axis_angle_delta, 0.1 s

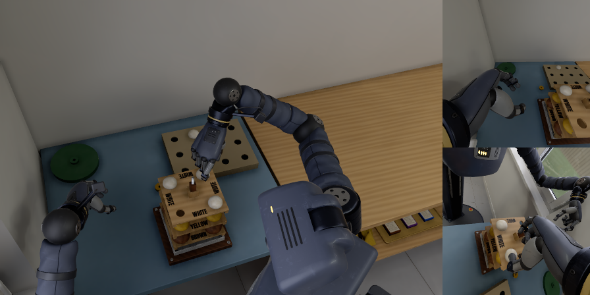R 412 -180 266, 0 0 -100, -27 96 0, 35, tips 15 13 111, 15 81 112, 6 43 74, -10 40 66, -22 39 59. L 546 78 271, -15 -57 -81, -97 26 0, 40, tips 15 -19 124, 24 -74 126, 6 -74 125, -10 -40 66, -21 -39 60. Base. Camera -2 390 1199, 36 -53 -77, -78 -63 7

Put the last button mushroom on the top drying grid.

right position: 3.5 -2.9 -0.6; rotation: -0.01 0.00 -1.00 9.5; gripper: 3.5; thumb: 0.0 0.0 -0.1; index: 0.0 0.0 0.0; middle: 0.0 0.0 0.0; ring: 0.0 0.0 0.0; little: 0.1 -0.1 -0.1
left position: 0.0 0.0 0.0; gripper: 4.0; thumb: 0.0 0.0 0.0; index: 0.0 0.0 0.0; middle: 0.0 0.0 0.0; ring: 0.0 0.0 0.0; little: 0.0 0.0 -0.1
